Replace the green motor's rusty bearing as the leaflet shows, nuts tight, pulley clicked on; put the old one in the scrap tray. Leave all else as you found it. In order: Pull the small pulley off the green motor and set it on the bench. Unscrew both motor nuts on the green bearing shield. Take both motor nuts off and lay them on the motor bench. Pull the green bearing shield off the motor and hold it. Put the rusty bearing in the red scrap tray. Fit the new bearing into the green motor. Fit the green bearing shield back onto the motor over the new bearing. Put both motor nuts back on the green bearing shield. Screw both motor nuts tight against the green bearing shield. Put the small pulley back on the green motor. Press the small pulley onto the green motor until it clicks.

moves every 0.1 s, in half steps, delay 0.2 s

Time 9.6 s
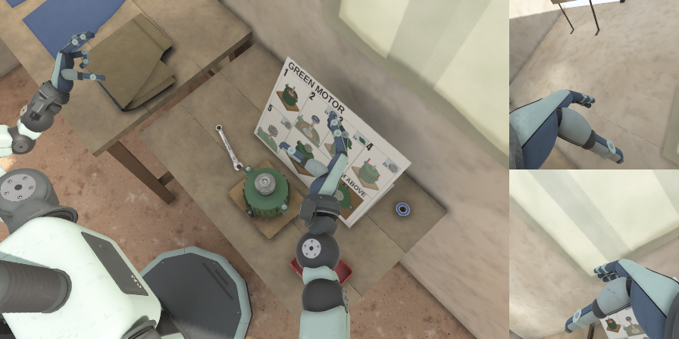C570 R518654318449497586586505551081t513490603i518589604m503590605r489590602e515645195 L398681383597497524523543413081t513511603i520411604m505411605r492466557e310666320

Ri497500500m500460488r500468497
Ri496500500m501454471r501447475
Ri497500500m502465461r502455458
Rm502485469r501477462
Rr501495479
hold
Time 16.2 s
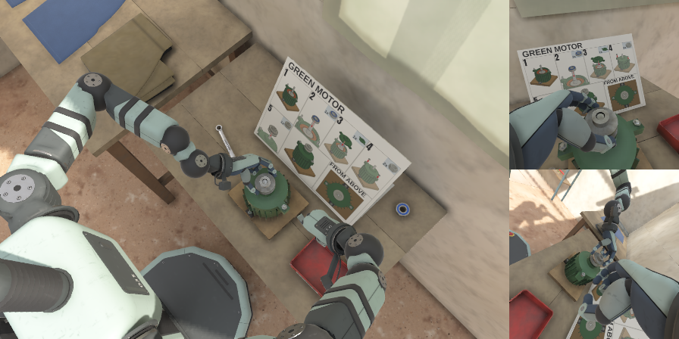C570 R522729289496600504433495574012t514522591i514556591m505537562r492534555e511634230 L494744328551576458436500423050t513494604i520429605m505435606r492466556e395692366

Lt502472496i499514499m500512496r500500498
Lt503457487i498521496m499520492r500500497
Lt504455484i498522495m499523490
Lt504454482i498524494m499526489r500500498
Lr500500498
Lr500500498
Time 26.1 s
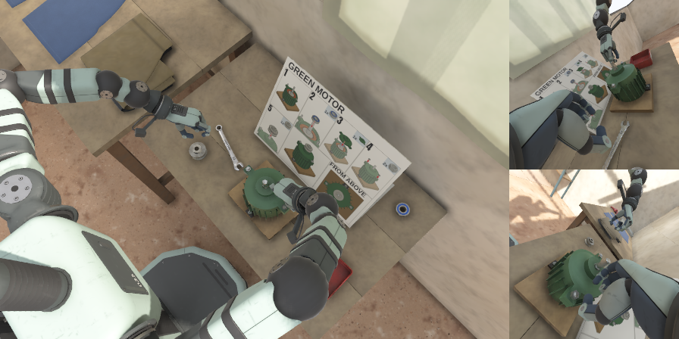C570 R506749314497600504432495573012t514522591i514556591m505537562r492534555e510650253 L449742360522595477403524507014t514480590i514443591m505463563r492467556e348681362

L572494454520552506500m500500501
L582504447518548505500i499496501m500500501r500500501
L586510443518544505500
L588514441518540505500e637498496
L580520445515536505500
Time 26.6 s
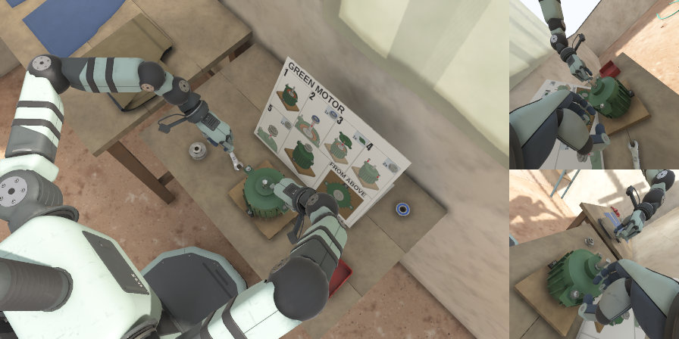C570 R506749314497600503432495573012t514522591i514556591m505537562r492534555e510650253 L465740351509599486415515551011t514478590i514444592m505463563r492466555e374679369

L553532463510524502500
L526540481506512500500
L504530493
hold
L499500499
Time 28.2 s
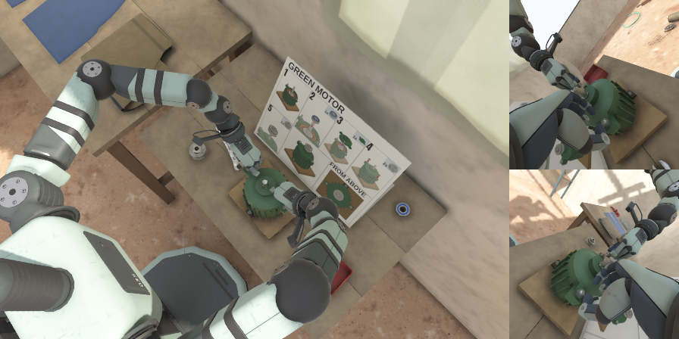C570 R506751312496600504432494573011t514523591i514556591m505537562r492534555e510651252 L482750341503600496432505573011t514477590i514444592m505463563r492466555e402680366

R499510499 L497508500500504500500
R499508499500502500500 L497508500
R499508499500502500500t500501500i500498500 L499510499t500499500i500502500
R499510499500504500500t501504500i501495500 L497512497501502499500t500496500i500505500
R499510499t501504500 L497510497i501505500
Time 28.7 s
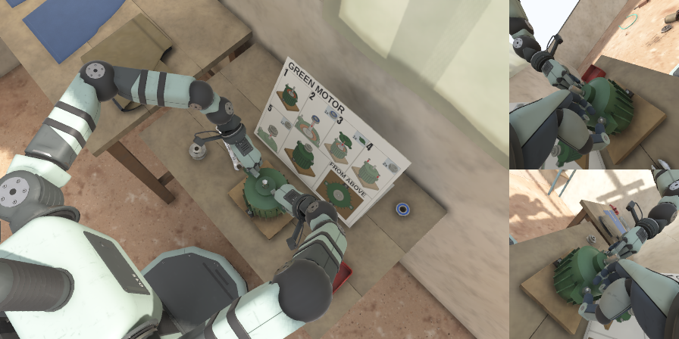C570 R506754312496600504434494575011t514523591i514556591m505537562r492534555e511653253 L482753341503600496434505575011t514477590i514444592m505464563r492466555e403681366

R499506499500498500500t501504500i501495500 L499506496499500499500i501505500
R499502499500494500500t500498500i500495500 L500502497500496500500t500498500i501505500
R499500499500494500500i500495500 L499498499500492500500t501500500i500505500
R499500499501488499500i500497500 L497498500500486500500t500503500
R497498497500456500500t500502499i500499499 L497500500500456500500t500500499i500502498
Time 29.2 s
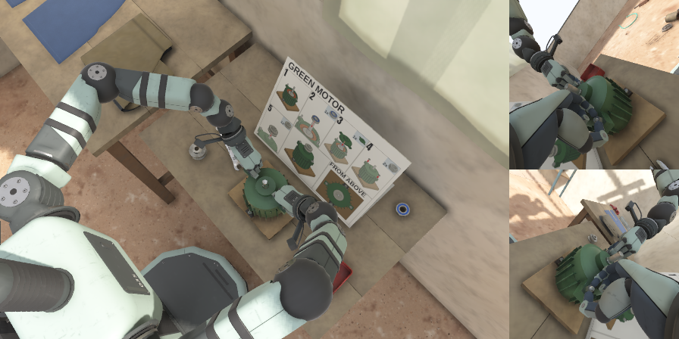C570 R506756312496600504433494574005t515525591i515549592m505537562r492534555e511655253 L482755340504600496433505574004t514473591i515451592m505464562r492466555e403682366

R496498498500422500500t501505498i501497497m500500498r500500498 L497500500501422501500t500497498i501504497m500500498r500500498e450530509
R496500498499404499500t500507497i501494496m500500497 L497498503500404500500i501504497m500500497
R496500498500400500500r500500497 L497498503500400500500t501495498i501506497r500500497
R496500496500402500500t500506498m500500497 L496500501500400500500t500495499i501507497m500500497
R496500496500404500500r500500498 L494500500501402501500i501508496r500500498e528516492
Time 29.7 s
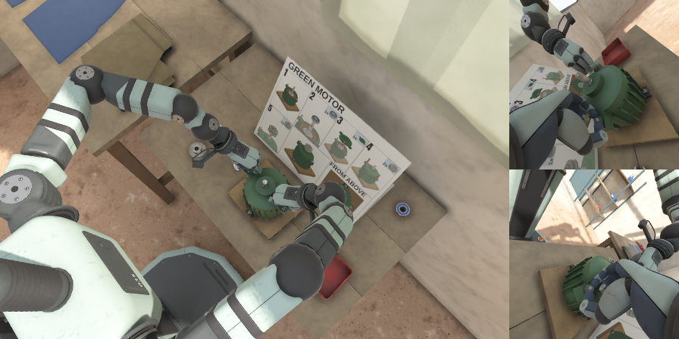C570 R506756312495600501404495526004t515526590i515548591m505537560r492534554e509662260 L482755341505600499404505526003t515473589i515451592m505463560r492466554e394687367

R497500497500412500500m500500497r500500498e465562539 L494502500501412501500m500500497r500500498e551522484
R497500497500420500500i501493497r500500498 L494502500501420501500r500500498e571522476
R497500497500430500500 L494502500501430501500m500500497r500500498
R499500496500442500500m500500498r500501498 L496504498500442500500r500500498
R499500496500452500500 L497504494499450501500e584476464
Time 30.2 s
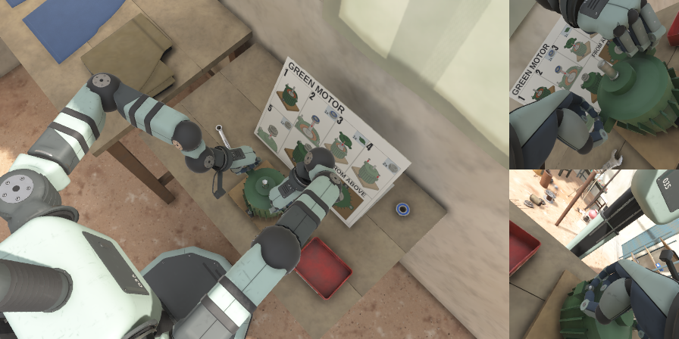C570 R506756312495600498412495453003t514527590i515549592m505537557r492534551e501678271 L482754341505600502412505454003t515472590i515451592m505463557r492466551e402691364

R500500497499454499500 L497506494500454503500m500499498r500499498e596424458
R500500497500450500500m500501498r500501498 L494506494501450504500e605394439
R500500497501436499500 L493508496500434506500e610394409
R500502497501426499500t500503499i501494497 L492506500500424506500i501507497e601418392
R500500497500446500500t500501500i500497499m500499501r500500501 L493504501503444503500t500499500i500503499
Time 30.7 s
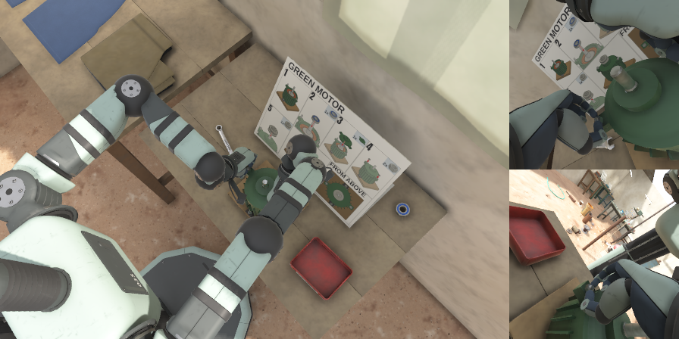C570 R505756311497600495449494414003t514528590i515549592m505537554r491535548e493683276 L482754341504600504448505415003t514472590i515451592m505462553r492465548e426678354

Rt500499500i500499500r500499501 L496504501503476503500t499501501i500501500
Ri500501500 Li500499500
Rt501499500 Lt500501500
Rt501498500i500501499 Lt500502500i500498500
Rt500497500i500502499 Lt500503501i500497500
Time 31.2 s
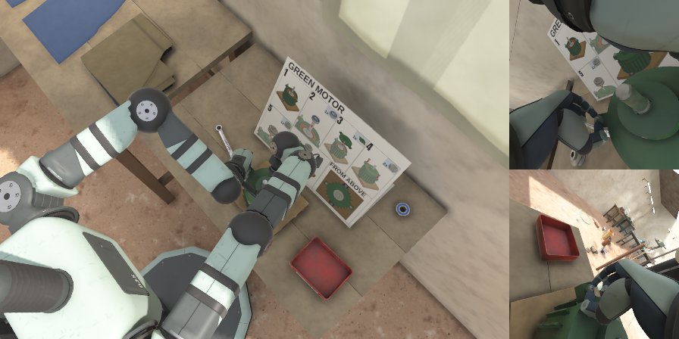C570 R505756311499600494479494402004t514527590i515551593m505537554r491535548e489685279 L481754341501600505478506403004t514473590i515450592m505462553r492465548e439667339

Rt500496500i500504499 Lt499505501i499495500
Rt500498500
Rm500500501r500500501 Lt500501500
Rm500500504r500499504 Lt501498499e500496500
Rt500500501m500500505r500499505 L497498497
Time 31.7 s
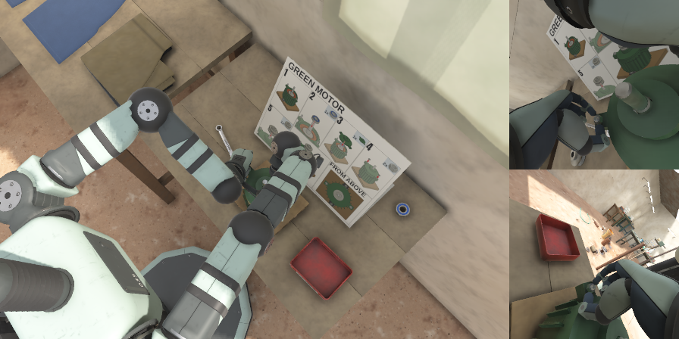C570 R506756311499600494478494403010t515523590i515555591m505537554r491535548e489684279 L481755341501600505478506403012t513478590i514445592m505462553r492465548e439668339

R499496496m500500505r500499505 L497496497m500501501r500501501e502490496
Rm500500504 Li500499500m500501505r500501504e502492496
Rr500500502 L499498499t500500501m500500505r500501505
Rm500500502 Lt500501501m500500505r500501505
Lm500500505r500500504
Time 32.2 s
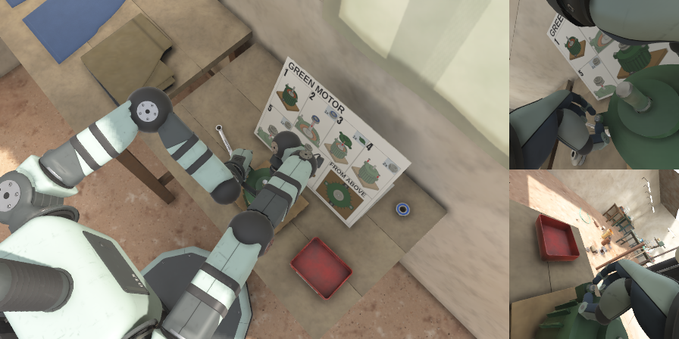C570 R506756311499600494478494403010t514523590i515556592m505536560r492533554e489684279 L481754341501600505478506403010t514476589i514445592m505463555r492466549e440666338

hold
hold
hold
R497498494
hold
hold
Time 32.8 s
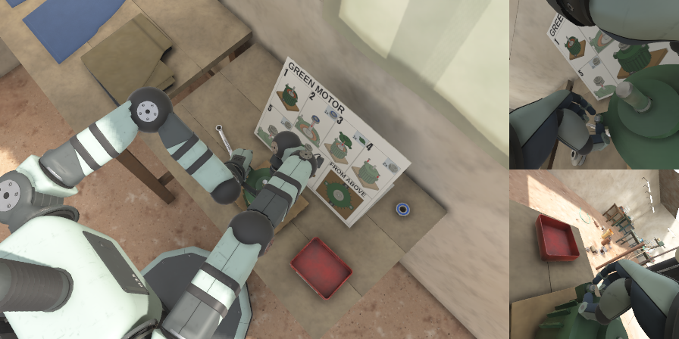C570 R506756311499600494478494403010t514523590i515556592m505536562r492534555e489684279 L481754341501600505478506403011t514477590i514444592m505463562r492466555e440666338

hold
R497498497501546499500 L501496499499546499500e483450508
R497498497501592499500 L501496499497590500500e452424537
R499498496500604500500 L497494497497600500500
R497498497501592501500 L497496497497590497500
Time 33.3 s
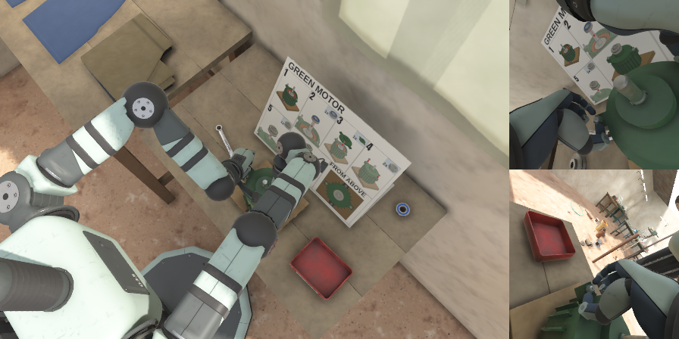C570 R506756311498600495456495410010t514523590i515556592m505536562r492534555e490683279 L482754341502600505457505410011t514477590i514444592m505463562r492466555e438662338

R497498500501588501500 L499498499497586497500
R499496501500588500500 L501496499497586497500
R499496499500588500500 L503494497499588496500
R500496497501594499500 L503494497499596496500
R500498497501606499500 L503496497497606497500
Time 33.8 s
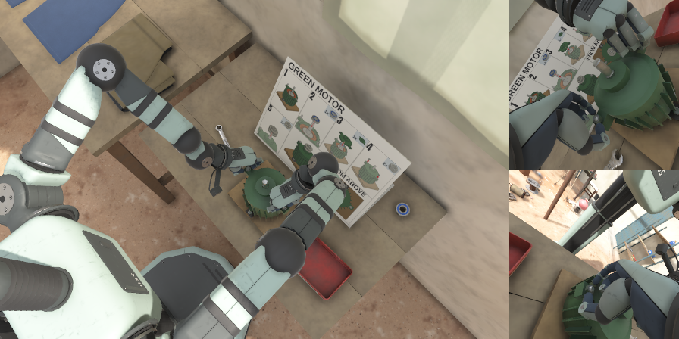C570 R506756311495600498406495466010t514523590i515556592m505536562r492534555e503675269 L482754341503600502407504462011t514477590i514444592m505463562r492466555e419653354

R503498497503616500500 L501496499497616497500
R503498497503620500500 L500498497499620496500
R503498497501620501500 L500498497497618497500
R501498499500620500500 L500498497497618497500
R500498497501620499500e504464469 L497498497499618499500
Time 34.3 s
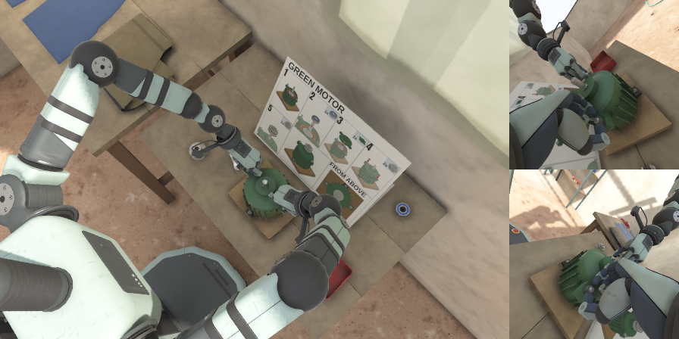C570 R506756312496600503428495569010t515523590i515556592m505536562r492534555e510656256 L482754340504600497424505565011t514477590i514444592m505463562r492466555e414655358

R500498497501622499500 L496500496499618499500
R502496496501612499500 L496498496497610500500
R500498497500598497500 L494498497499596501500
R499500499500588497500 L494498497500584500500
R496500498500584497500 L496498498500580500500
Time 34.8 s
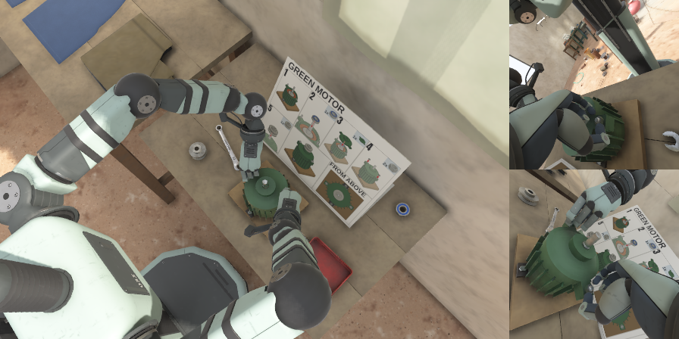C570 R507755311500600505518495598010t515523590i515556592m505536562r492534555e510646251 L483754340500600495510505599011t514477590i514444592m505463562r492466555e432667347

R494498500499584499500 L496498498500582500500
R496498501500584497500 L494498497500582500500e535534447
R497498500500594497500 L494498497499590499500
R496500498500610500500 L493498498499604499500
R496500498500588500500 L493498498500582500500
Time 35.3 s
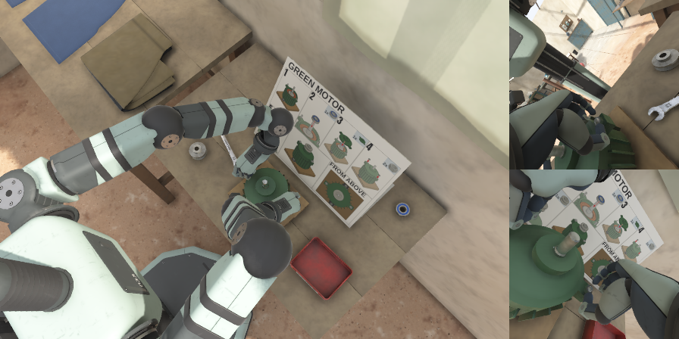C570 R507755310504600503586495551010t515523590i515556592m505536562r492534555e496647267 L482753340496600497581505558011t514477590i514444592m505463562r492466555e443678334

R494500497499544499500 L496496498500538500500
R496500498499512499500
hold
hold
hold
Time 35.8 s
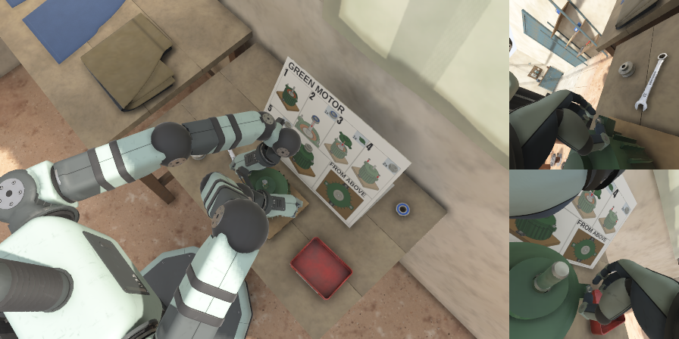C570 R507755310505600500600495503010t515523590i515556592m505536562r492534555e487654277 L482753339495600499599505514011t514477590i514444592m505463562r492466555e448678325

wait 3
R499500501 L496500498
hold
hold
R499500499 L496498498i500501499
R500502500t500504500i500496500 L496502498500502500500t500496500i500505499
R499506501t500505500i500495500 L497504497503504500500t500495500
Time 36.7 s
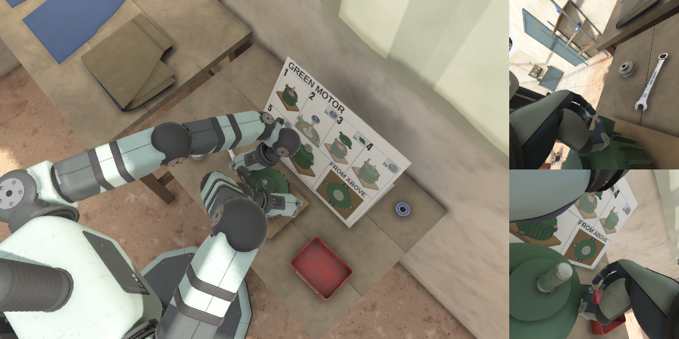C570 R507755310505600500600495503010t515523590i515556592m505536562r492534555e487654277 L482753340495600499599505515011t514477590i514444592m505463562r492466555e448679325

R497504500500498500500i500495500 L497504497503500500500i500505500
R499500499500494500500t500498500i501495500 L497500497500496500500t500502500i501505500
R501500499500494500500i501495500 L496500498500494500500i501505500
R500500500500486500500i501495500 L497500497500486500500i501505500
R499500499500452500500t500501499i500499499 L497500497500452500500i500505500
